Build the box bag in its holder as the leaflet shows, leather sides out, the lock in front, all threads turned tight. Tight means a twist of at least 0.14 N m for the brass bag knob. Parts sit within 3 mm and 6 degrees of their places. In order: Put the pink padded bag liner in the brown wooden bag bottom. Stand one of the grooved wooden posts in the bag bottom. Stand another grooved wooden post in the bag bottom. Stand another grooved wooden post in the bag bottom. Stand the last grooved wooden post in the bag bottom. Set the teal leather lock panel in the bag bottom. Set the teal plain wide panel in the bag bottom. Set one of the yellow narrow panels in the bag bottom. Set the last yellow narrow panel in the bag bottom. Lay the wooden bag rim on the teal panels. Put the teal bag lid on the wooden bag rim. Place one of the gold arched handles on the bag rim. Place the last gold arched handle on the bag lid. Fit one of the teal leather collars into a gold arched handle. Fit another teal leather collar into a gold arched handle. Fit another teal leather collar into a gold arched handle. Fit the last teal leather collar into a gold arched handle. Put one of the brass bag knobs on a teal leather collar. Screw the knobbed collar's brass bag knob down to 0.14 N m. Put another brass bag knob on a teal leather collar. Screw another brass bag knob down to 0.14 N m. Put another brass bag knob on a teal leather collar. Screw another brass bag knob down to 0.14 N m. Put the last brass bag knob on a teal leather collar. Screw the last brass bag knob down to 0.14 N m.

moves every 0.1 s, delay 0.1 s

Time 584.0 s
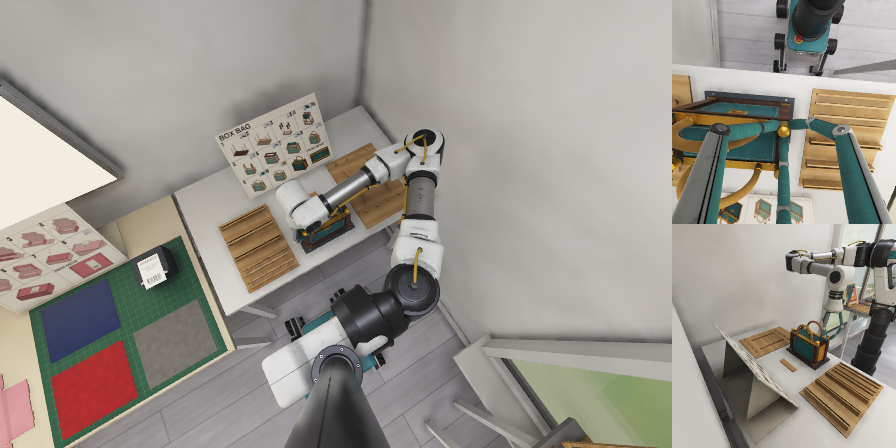C569 R476746335500600500400500492014t500486698i512507699m489506699e562662362

hold
R499498499
Rt500511496i483491493m516491494
hold
Rt500512496i482490492m516490493
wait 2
R499498499500504500500
R499498499500509500500
R499498499500513500500e503497500
R500498499500514500500t500511497i485491494m513492495
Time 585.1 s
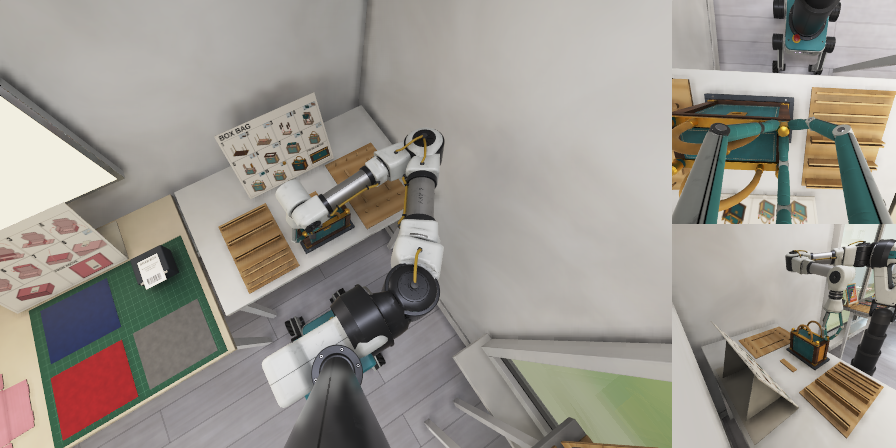C569 R475746335500600500400500497014t500486698i511507699m489506699e562662362

R500498499500514500500
R500498499500514500500
R500498499500514500500i484493494m511490495
R499498498500513500500t500510496i484494494m510490495
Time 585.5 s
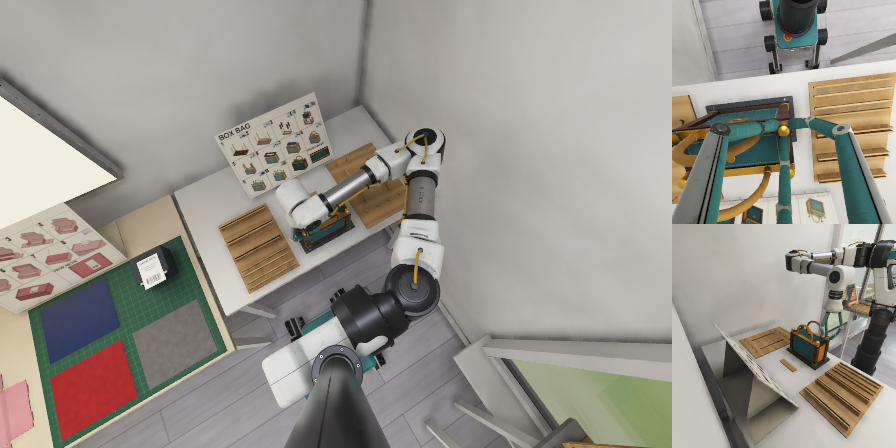C569 R476746335500600500401500513014t500486699i513505699m490507699e562661362

R499498498500513500500i483494494m510489495
R499498498500513500500t500512495i481493492m511487494
R500498498500511500500t500515494i478492491m514485492
R500498498500509500500t500517494i475491490m516483491
